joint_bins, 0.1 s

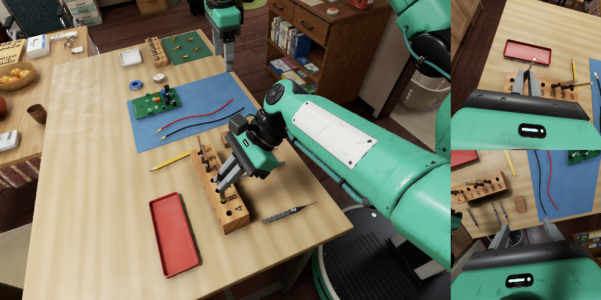R joints -19 125 23 102 121 -82 23, 524 -450 268, 4 0 -100, 0 -100 0, 74. L joints 106 -12 -106 82 -117 82 -76, 621 -193 143, 70 7 -71, 10 -100 -1, 11. Torso joints 579. Camera 670 88 583, -14 -63 -77, -95 31 -8

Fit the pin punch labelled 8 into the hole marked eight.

126 126 128 139 117 146 138 100 130 135 129 138 127 125 126 0 128
